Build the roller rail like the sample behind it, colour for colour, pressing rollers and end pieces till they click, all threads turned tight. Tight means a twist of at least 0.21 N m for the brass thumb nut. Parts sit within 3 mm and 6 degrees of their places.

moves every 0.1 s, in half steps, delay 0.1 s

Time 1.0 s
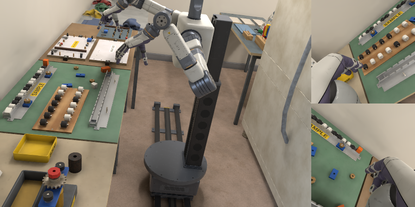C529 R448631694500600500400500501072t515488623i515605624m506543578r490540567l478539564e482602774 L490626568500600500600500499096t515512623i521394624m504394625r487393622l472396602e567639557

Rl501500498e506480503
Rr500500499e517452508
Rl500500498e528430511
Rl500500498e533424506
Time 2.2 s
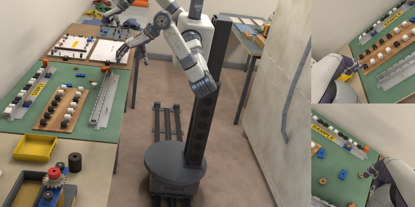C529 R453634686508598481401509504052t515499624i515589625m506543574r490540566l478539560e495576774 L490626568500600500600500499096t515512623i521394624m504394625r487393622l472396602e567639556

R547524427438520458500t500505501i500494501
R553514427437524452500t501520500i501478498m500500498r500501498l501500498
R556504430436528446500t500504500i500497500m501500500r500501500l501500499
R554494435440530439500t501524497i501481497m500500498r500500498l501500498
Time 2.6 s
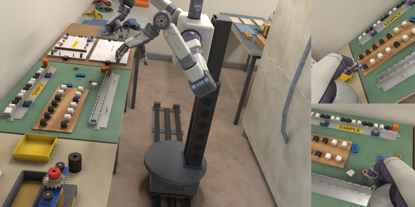C529 R464636669530573438411544509029t516514625i516574625m506543573r490541565l479539559e489587778 L490626568500600500600500499096t515512623i521394624m504394625r487393622l472396602e567639557

R551486441443530433500t499495499i499511500m500500501r500500501l500500501e480556515
R545478446444532429500
R540472454448534424500l500500501
R535466461451534418500m500500501
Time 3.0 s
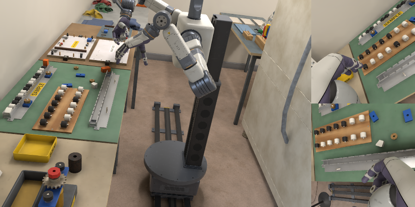C529 R473630656536525410444583500037t515511624i515583625m506543574r490540566l479539560e486598781 L489626568500600500600500499096t515512623i521394624m504394625r487393622l472396602e567639557

R526464468454534413500
R515462476458534411500
R506462483460532408500
R498462488462530406500
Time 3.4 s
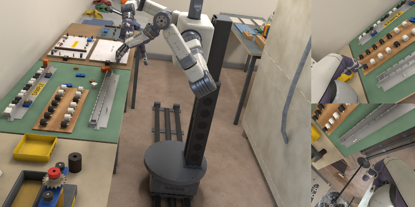C529 R476621650513478403502598478040t515510624i515585625m506543574r490541566l479539560e483610783 L489626568500600500600500499096t515512623i521394624m504394625r487393622l472396602e567639557

R491466495463528404500
R482468500465528400500
R474476505467526397500
R469482510467524397500
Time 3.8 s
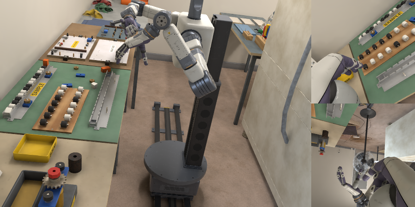C529 R471613650470460413555567450040t515510624i515585625m506543574r490541566l479539560e483619785 L490626568500600500600500499096t515512623i521394624m504394625r487393622l472396602e567639557

R462490517465522398500
R458498522465522398500
R455506524463520398500
R451512527460520396500
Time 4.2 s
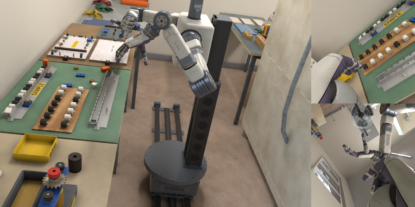C529 R461613655432477430572501430040t515510624i515585625m506543574r490541566l479539560e484631787 L490626568500600500600500499096t515512623i521394624m504394625r487393622l472396602e567639557

R450522531461520398500
R450530535459522400500
R451540539457522401500
R455548542455524403500
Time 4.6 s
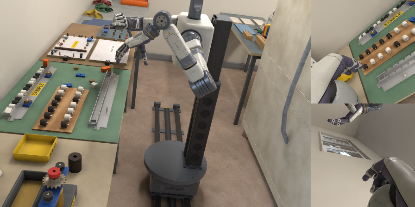C529 R451620663419514443537437432040t515510624i515585625m506543574r490541566l479539560e487649787 L490626568500600500600500499096t515512623i521394624m504394625r487393622l472396602e567639557

R456554546454526407500
R460562548452530411500e540598479
R464568551452532413500
R469574556453536415500
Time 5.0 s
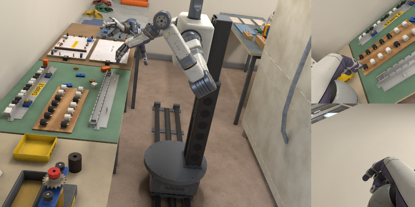C529 R442634673429547448474413457040t515510624i515585625m506543574r490541566l479539560e495669783 L489626568500600500600500499096t515512623i521394624m504394625r487393622l472396602e567639557

R473578560454540421500
R480584563454546425500
R488584566455550431500e557574460
R497586571457552435500
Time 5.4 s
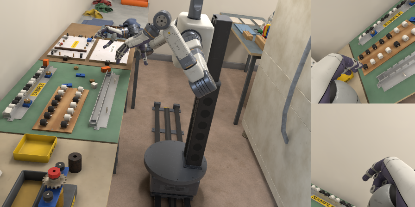C529 R439652686444564447424434501040t515510624i515585625m506543574r490541566l479539560e507686776 L489626568500600500600500499096t515512623i521394624m504394625r487393622l472396602e567639557

R504586574460556441500
R512584575465558446500
R519578572470556452500e552542465
R525572571476556459500e533522492
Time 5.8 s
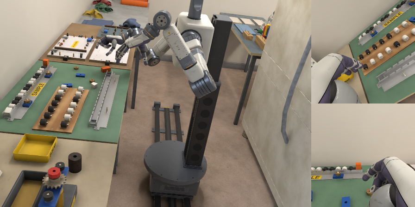C529 R442670701451571449415474546040t515510624i515585625m506543574r490541566l479539560e519697769 L490626568500600500600500499096t515512623i521394624m504394625r487393622l472396602e567639557

R527564571481556464500e526514499
R531556571484554470500e529518490
R527542555489542477500
R516522528496522488500
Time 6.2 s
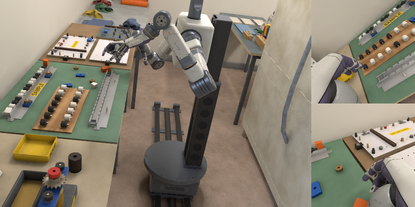C529 R448682715451576457434500575040t515510624i515585625m506543574r490541566l479539560e526701767 L490626568500600500600500499096t515512623i521394624m504394625r487393622l472396602e567639557

hold
hold
hold
hold
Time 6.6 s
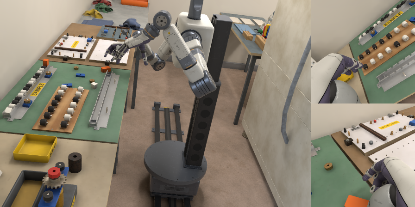C529 R449683716451577459436500577040t515510624i515585625m506543574r490541566l479539560e526701767 L490626568500600500600500499096t515512623i521394624m504394625r487393622l472396602e567639556

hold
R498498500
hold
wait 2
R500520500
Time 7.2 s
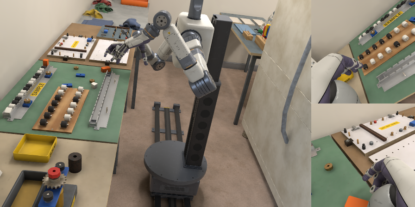C529 R448683716451577459436500577040t515510624i515585625m506543574r490541566l479539560e526701767 L490626568500600500600500499096t515512623i521394624m504394625r487393622l472396602e567639556

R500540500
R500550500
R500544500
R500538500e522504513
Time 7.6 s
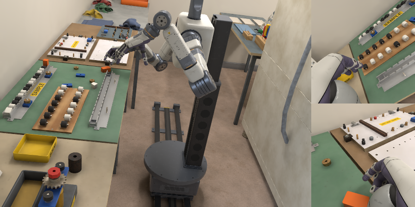C529 R448691716451577459436500577040t515510624i515585625m506543574r490541566l479539560e532703769 L490626568500600500600500499096t515512623i521394624m504394625r487393622l472396602e567639556

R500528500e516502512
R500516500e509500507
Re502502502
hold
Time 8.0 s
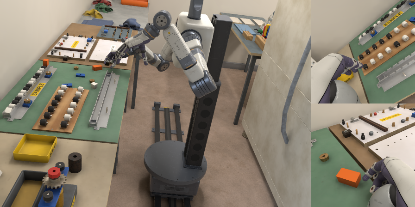C529 R448695716451577459436500577040t515510624i515585625m506543574r490541566l479539560e534703770 L490626568500600500600500499096t515512623i521394624m504394625r487393622l472396602e567639557

hold
hold
R478492503507504493500
R454486506514506482500
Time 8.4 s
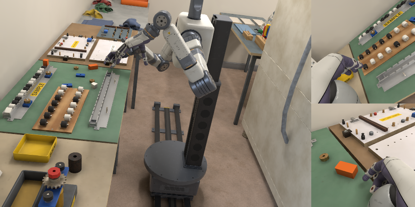C529 R447695716451578460437500577040t515510624i515585625m506543574r490541566l479539560e532703769 L490626568500600500600500499096t515512623i521394624m504394625r487393622l472396602e567639556

R423486510522508471500
R407494512528510464500e387442452
R421502510524510469500
R449508509516506480500
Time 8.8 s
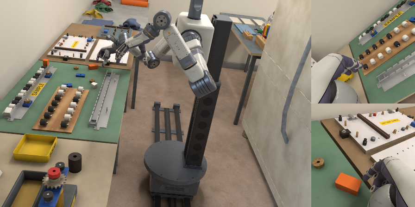C529 R431694719468592477442500581040t515510624i515585625m506543574r490541566l479539560e512693760 L489626568500600500600500499096t515512623i521394624m504394625r487393622l472396602e567639557

R478508505507502491500
hold
R500500500
hold
hold
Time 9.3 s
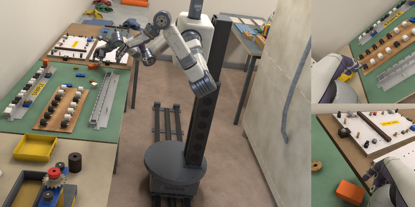C529 R429695720472594480442500582040t515510624i515585625m506543574r490541566l479539560e509692759 L489626568500600500600500499096t515512623i521394624m504394625r487393622l472396602e567639557

hold
R500502500
hold
hold
hold
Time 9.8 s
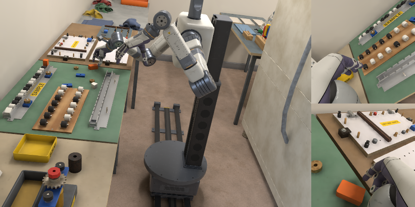C529 R429695720472594480442500582040t515510624i515585625m506543574r490541566l479539560e509692759 L489626568500600500600500499096t515512623i521394624m504394625r487393622l472396602e567639557

R498512502t500507500i500494500
R496524502
R496528501i500494500
R496526501t500504500i500495500
R496516501i500495500
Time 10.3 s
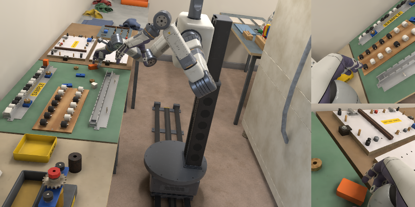C529 R428699720472594480442500582030t515516624i515578625m506543574r490541566l479539560e511693759 L489626568500600500600500499096t515512623i521394624m504394625r487393622l472396602e567639557

R498508500t500503500i500495500
Rt500503500i500496500
R500502500t501504500i500496500
Ri500496500
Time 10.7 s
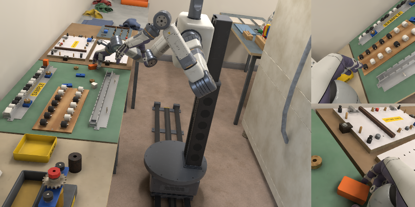C529 R428701720472594480442500582024t515519624i515573625m506543574r490541566l479539560e512693759 L490626568500600500600500499096t515512623i521394624m504394625r487393622l472396602e567639557

Rt500504500i500496500
Rt500503500i500496500
Rt500503500i500496500
Rt500503500i500496500
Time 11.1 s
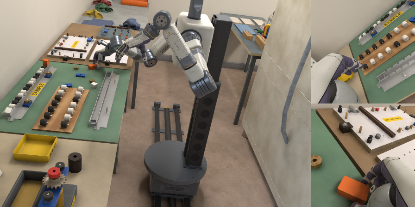C529 R428701720472594480442500582018t515523624i515569625m506543574r490541566l479539560e512693759 L490626568500600500600500499096t515512623i521394624m504394625r487393622l472396602e567639557

Rt500503500i500496500
Rt500501500i500498500
Rt500504499i500496499m500500499l500500499
Rt501510498i501490497m500500497r500500497l501500497
R500498500t501514497i502487496
R502496498m500500497r500500497
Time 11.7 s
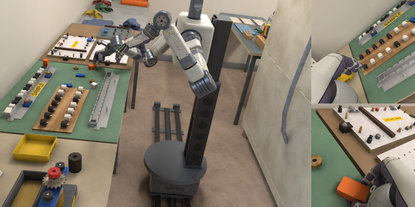C529 R428701720472594480442500582014t515525624i515566625m506543572r490540564l479539558e512693759 L489626568500600500600500499096t515512623i521394624m504394625r487393622l472396602e567639557

R504484487t501514497i502487497m500500497r500500497l501500497
R507476475m500500497
R510486466m500500497r500500497
R510506468m500500497r500500497l500500498
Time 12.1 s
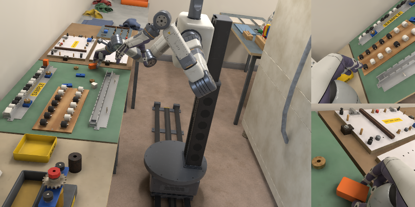C529 R429698716471594480442500582014t515526624i516566625m506543568r490540561l479539555e510692756 L490626568500600500600500499096t515512623i521394624m504394625r487393622l472396602e567639557

R508512481
R503504494m500500497r500501497l500501498
hold
R500500500
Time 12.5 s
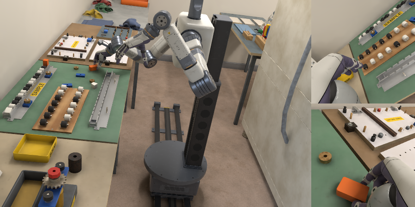C529 R430699714472594480442500582014t515526624i516566625m506544565r490541558l479540552e511693754 L489626568500600500600500499096t515512623i521394624m504394625r487393622l472396602e567639557

Rm500501498r500501499l500501499
R500506500498500502500
R500510500
R500512502498500502500m500501499r499501499l500501499
R500508500498500502500
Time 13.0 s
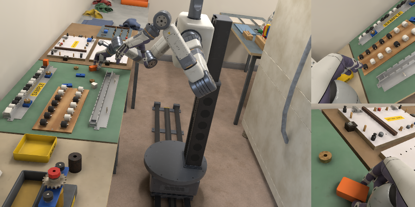C529 R430701713471593479442500582014t515526624i516566625m506545563r490542557l478541552e512694755 L490626568500600500600500499096t515512623i521394624m504394625r487393622l472396602e567639557

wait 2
Rt501513497r500501499
Rt501506499i501494499
Rt500499500i500501500r500499500
Rt500497500i500502500r500499500
Rt500496500i500504500
Rt500489500i500512500m500499503r500499502l500499502
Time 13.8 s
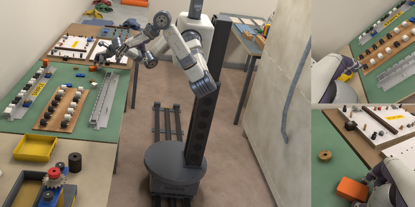C529 R430701714470593479442500582018t515524624i516568626m506545563r490542556l478542551e512694755 L490626568500600500600500499096t515512623i521394624m504394625r487393622l472396602e567639557

Rt500486500i500517500m500498507r500499506l500499503
Ri500513500m500498507r500499505l501497504
Rm500499507l501498505
Ri499501500m500500505r500500502l500500503
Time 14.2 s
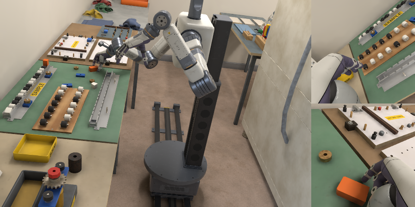C529 R430701713470593479442500582038t515511624i516584626m506543569r490541561l478540554e512694755 L490626568500600500600500499096t515512623i521394624m504394625r487393622l472396602e567639557

Rr500500502l500500503
R500498500m500501502r500500502l500500503
R500496502r500500502l501500502e495496507
R500484502498500502500m500500501r500500502l501500502
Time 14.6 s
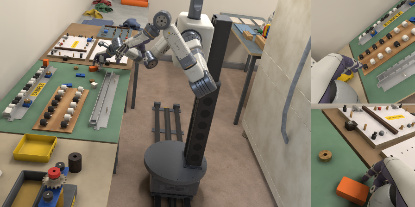C529 R430701713470593479442500582040t515509624i515584626m506544574r490541563l478539558e512694755 L490626568500600500600500499096t515512623i521394624m504394625r487393622l472396602e567639557

R500472502497500504500r500500502
R502470500488500516500r500500502
R504482501478500531500
R508494503474500536500e548528542
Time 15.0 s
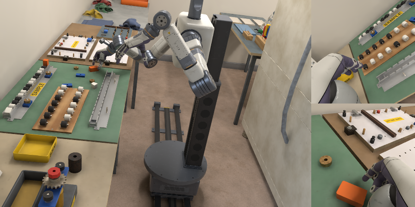C529 R430696713463589474442500582040t515509624i515584626m506543574r490540566l479539560e515696758 L489626568500600500600500499096t515512623i521394624m504394625r487393622l472396602e567639557

R506498503480500531500e533516550
R504498501488500518500e513504539
R500500500495500507500
R500500498498500502500
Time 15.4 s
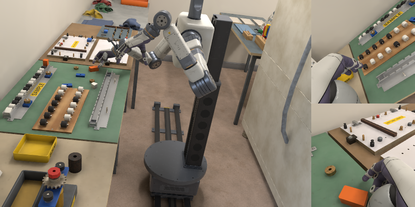C529 R430695714448577463443500582040t515509624i515584626m506543574r490540566l479539560e519698765 L490626568500600500600500499096t515512623i521394624m504394625r487393622l472396602e567639557

hold
Rt500501500
R500508500t500505500i500496500e497496510
R500520500e493492521
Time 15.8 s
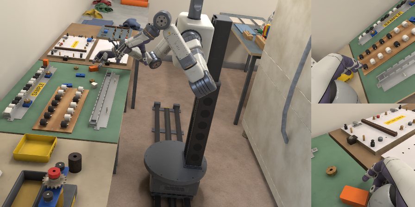C529 R430695713447577463443500582039t515509624i515584626m506543574r490540566l479539560e519698766 L490626568500600500600500499096t515512623i521394624m504394625r487393622l472396602e567639556

R500528500500502500500i500496500e495492521
R500528500t500504500i500495500e502498512
R500520498i500495500
R500512500t500504500i500495500
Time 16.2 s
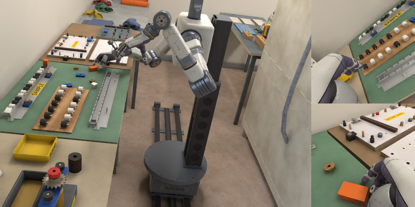C529 R430700713447577464443500582031t515515624i515578626m506543574r490540566l479539560e519697769 L489626568500600500600500499096t515512623i521394624m504394625r487393622l472396602e567639557

Rt500504500i500494500
R500502500t500504500i500494500
Rt500504500i500493500
Rt500504500i500493500
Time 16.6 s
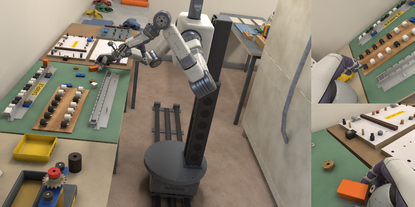C529 R430701713447576464443500582023t515519624i515572626m506543574r490540566l479539560e520697769 L489626568500600500600500499096t515512623i521394624m504394625r487393622l472396602e567639557

Rt500504500i500493500
Rt500504500i501493500
Rt500504500i501493500
Rt500503500i501495499
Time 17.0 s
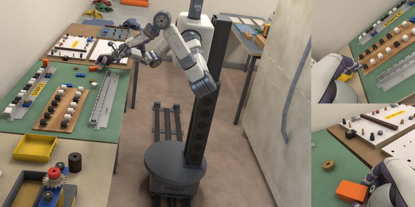C529 R430701713447577464443500582017t515522625i515565626m506543574r490540566l479539560e520697769 L490626568500600500600500499096t515512623i521394624m504394625r487393622l472396602e567639557

Rt500508498i501491497m500500498r500500498l500500498
Rt501514497i502486495m500500497r500500497
Rt501516496i502486495l501500497
R500482500t501517496i502485495m500500497r500500497
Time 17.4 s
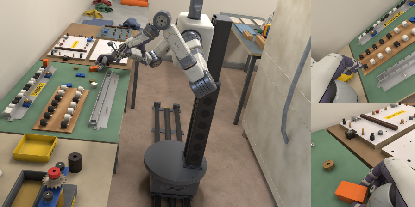C529 R430701713447577464443500582016t515523624i516563626m506544572r490540564l479539558e520697769 L489626568500600500600500499096t515512623i521394624m504394625r487393622l472396602e567639557

R500458500502496498500m500500497r500500497l501501497
R503442496509480495500t502516496m500500497
R509442491521458487500m500500497r500500497l500500498e457464528
R513456488530442482500m500500497l500500498e453456540
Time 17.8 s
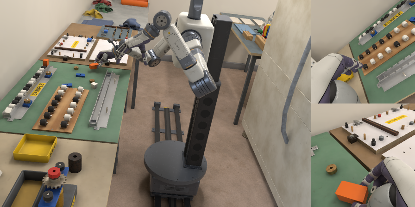C529 R431693712453580462436498577015t515523624i515563625m507544569r490540561l479540555e514693771 L490626568500600500600500499096t515512623i521394624m504394625r487393622l472396602e567639557

R512474486534436480500m500500497r500501497l500500498e457454542
R514486484534432480500e462456537
R516490482534432481500m500500497r500501498l500501498e461454529
R518492482534432485500
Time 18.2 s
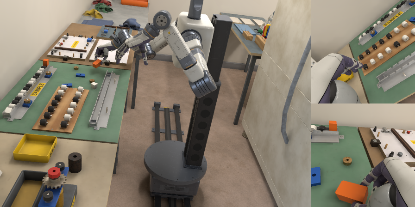C529 R435689710481593468408495540015t515523624i515563625m507544566r490541558l479540553e506684778 L489626568500600500600500499096t515512623i521394624m504394625r487393622l472396602e567639557

R518492482535432491500
R518492480538432497500m500501499r499501499l500501499
R520492479539432505500
R521492479538432509500
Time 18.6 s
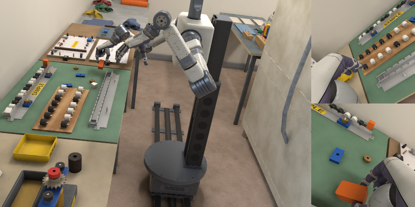C529 R439687706497599489400496491015t515523624i515563625m507544563r490542557l478541551e499676781 L489626568500600500600500499096t515512623i521394624m504394625r487393622l472396602e567639557

R524492481536434511500
R524492481534434514500
R524494481533434518500
R526496481529432522500
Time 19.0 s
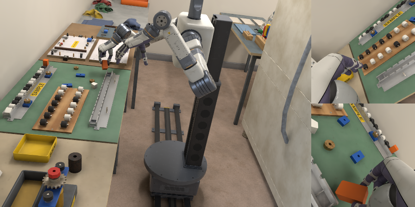C529 R443686703488599511416496446016t515523624i515563625m507545563r490542556l478542551e496669784 L490626568500600500600500499096t515512623i521394624m504394625r487393622l472396602e567639557

R528496484526432527500e498474533
R528496486520434532500
R527494488517432534500
R527496488515434534500
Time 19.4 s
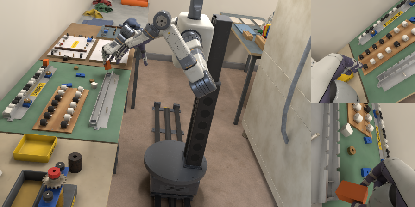C529 R448685700461591517452495413016t515523624i515563625m507545563r490542556l478542551e497665791 L489626568500600500600500499096t515512623i521394624m504394625r487393622l472396602e567639556

R527496488515434534500
R523502491512444531500
R513510494509460521500
R508514497506478511500
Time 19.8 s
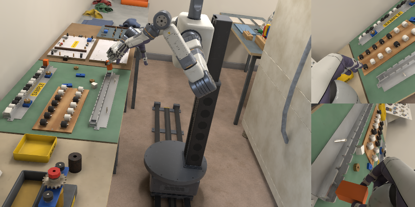C529 R452684697437578503493499400016t515523624i515563625m507545563r490542556l478542551e500662798 L490626568500600500600500499096t515512623i521394624m504394625r487393622l472396602e567639556

hold
R502502500500498500500
R500500500
hold
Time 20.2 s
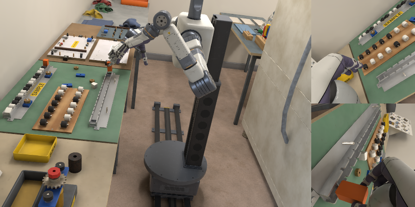C529 R453685697435576500500500400016t516523624i515563625m507545563r490542556l478542551e501662799 L489626568500600500600500499096t515512623i521394624m504394625r487393622l472396602e567639556

R498502498502500500500
R500508498506500499500
R500510498508500499500
R500510498
